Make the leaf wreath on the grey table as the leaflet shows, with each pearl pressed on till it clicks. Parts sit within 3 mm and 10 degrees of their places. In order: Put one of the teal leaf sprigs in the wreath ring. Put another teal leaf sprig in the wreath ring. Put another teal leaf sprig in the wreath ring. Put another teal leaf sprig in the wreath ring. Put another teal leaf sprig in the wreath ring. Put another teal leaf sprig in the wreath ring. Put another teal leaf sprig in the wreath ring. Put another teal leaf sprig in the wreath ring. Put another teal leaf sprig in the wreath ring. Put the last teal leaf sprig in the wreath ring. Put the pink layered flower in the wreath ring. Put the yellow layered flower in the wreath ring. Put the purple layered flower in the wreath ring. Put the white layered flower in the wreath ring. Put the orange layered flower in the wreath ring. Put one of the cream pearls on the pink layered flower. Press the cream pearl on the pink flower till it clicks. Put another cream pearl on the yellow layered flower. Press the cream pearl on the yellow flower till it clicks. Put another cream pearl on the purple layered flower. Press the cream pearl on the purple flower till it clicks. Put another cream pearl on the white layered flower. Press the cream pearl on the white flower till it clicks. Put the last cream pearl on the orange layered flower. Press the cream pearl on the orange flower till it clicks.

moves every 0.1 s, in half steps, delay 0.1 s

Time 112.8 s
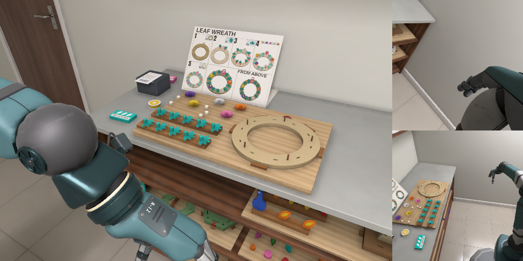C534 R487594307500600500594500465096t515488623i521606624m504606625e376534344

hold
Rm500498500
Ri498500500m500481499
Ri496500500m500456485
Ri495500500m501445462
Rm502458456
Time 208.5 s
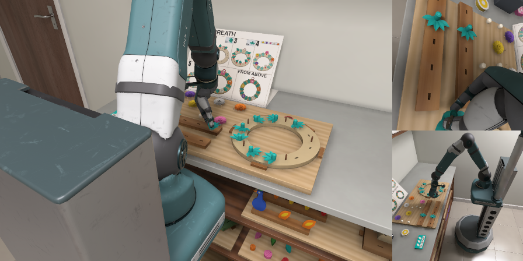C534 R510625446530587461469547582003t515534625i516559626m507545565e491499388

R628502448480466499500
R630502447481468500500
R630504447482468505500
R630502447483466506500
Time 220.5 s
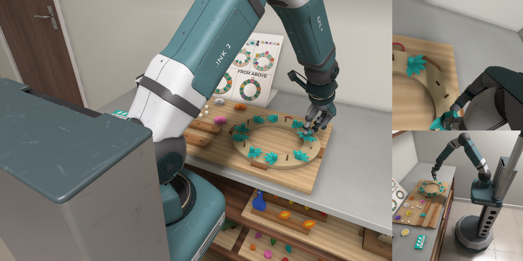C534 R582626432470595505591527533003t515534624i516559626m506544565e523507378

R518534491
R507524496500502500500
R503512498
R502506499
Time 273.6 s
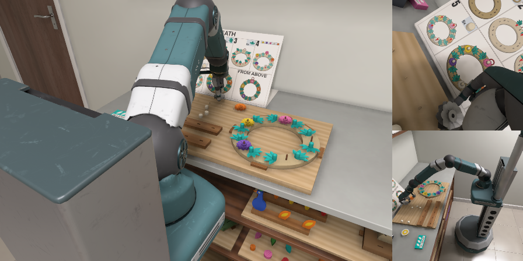C534 R517632518508600499514500599028t515516624i515574625m506544565e494532417

R535474422498504497500
R545490397499506496500
R553500380499508496500
R556502373498508494500
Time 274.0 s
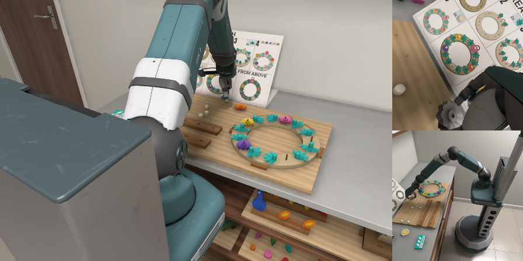C534 R526629498511599499518499598028t515516624i515574625m507544565e497518407

R558504372497510495500
R558504372497512495500
R558504372497512495500
R559504371497514495500
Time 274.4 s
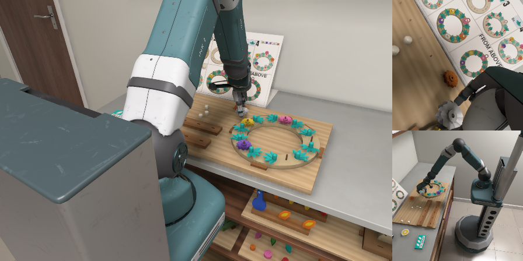C534 R538629467515599497527499596028t515516624i515574625m507544565e502507395

R559504371497516495500
R561504370497516495500
R562502371496518493500
R562504371497520495500
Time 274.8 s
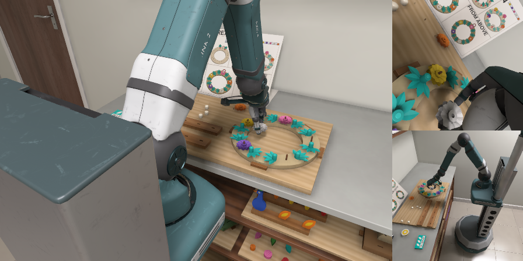C534 R548630444518598494537499593028t515516624i515574625m506544565e506501384

R559504378495520496500
R553504391495520496500
R540502422496514498500
R526502452498508497500
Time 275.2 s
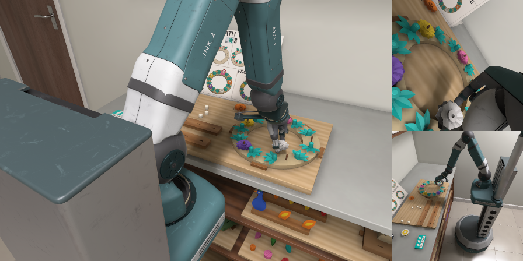C534 R558630422519597489550500587028t515516624i515574625m506544565e510498375

R514502474499504498500
R509500485
hold
R505500497
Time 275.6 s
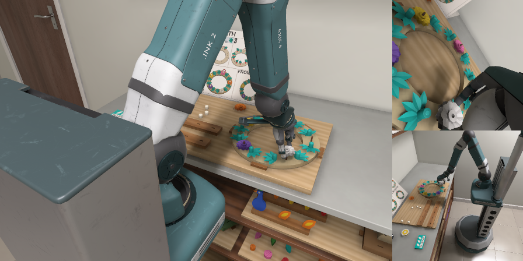C534 R559630419520597488551500586028t515516624i515574625m506544565e511498374

R503500498500500500500
R502500499
hold
hold
R501504502
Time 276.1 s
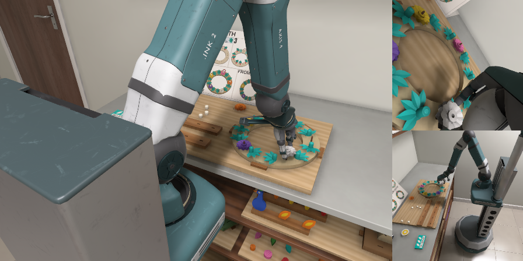C534 R560630419520597488551500586028t515516624i515574625m506544565e511498374

R502510503
R502514503
R500514500
R499514498
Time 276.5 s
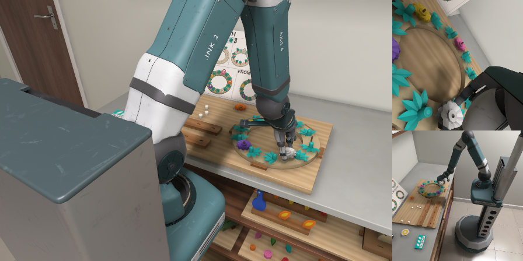C534 R560633419520597488551500586028t515516624i515574625m507544565e512500376

R500514500
R501516502
R500516500
R499514498
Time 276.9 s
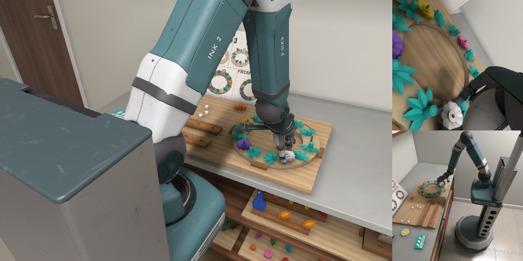C534 R560636419520597488551500586028t515516624i515574625m506544565e515502377

R502510499
hold
R500500500
hold
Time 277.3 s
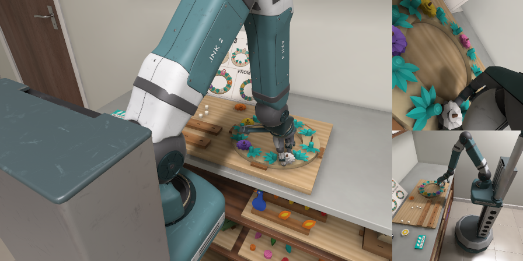C534 R560637419520597488551500586028t515516624i515574625m507544565e515503378

hold
Rt500504500i500497500
Rt501500500i500499500
Rt500498500i500502500
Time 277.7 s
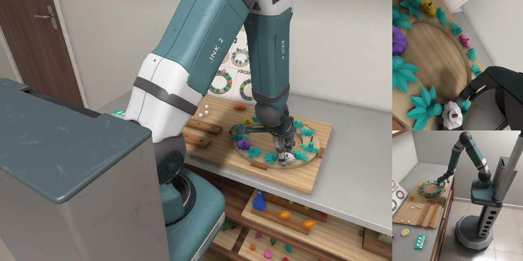C534 R560637419520597488551500586029t515515624i515575625m506544565e515502378

Rt500496500i500504500
Rt500495500i500505500
Rt500497500
Rt500499500i500504500m500500501
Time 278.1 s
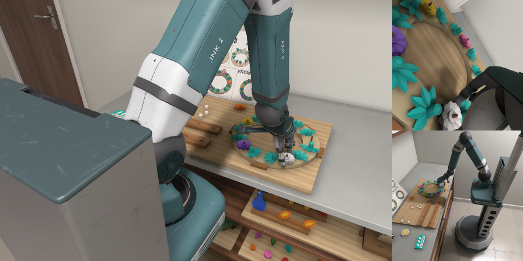C534 R560637419520597488551500586036t515511624i515579625m506544565e515503378

Rm500500505
Rm500500506
Rm500500506
R500494500m500500505
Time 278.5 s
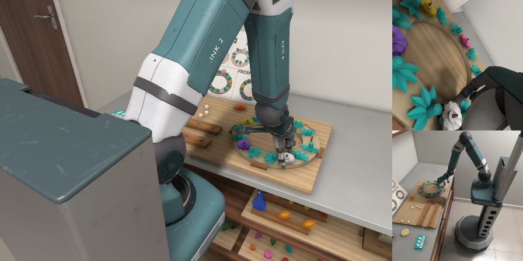C534 R560637419520597488551500586036t515511624i515581625m506543571e515503378

R500482500
R499468506
R497456514501500502500
R491460537502498503500
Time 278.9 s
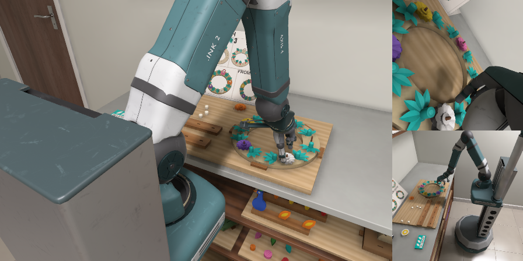C534 R560631420520597489551500586036t515511624i515582625m506543574e511499375

R484478570504494507500
R477492601505494508500
R471498624508494512500
R467498633508496512500
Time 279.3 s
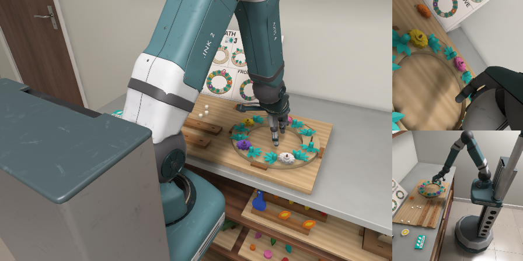C534 R556628440514599493547499588036t515511624i515582625m506543574e508500381

R465500637509496513500
R465500640509498513500
R465500640509500513500
R463500638508500512500
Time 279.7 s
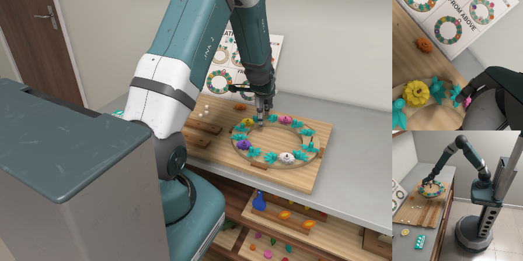C534 R549628469504600498546500589036t515511624i515582625m506543574e507508394

R463500638508502512500
R466500632508504512500
R470502619507504510500
R476510592505504508500
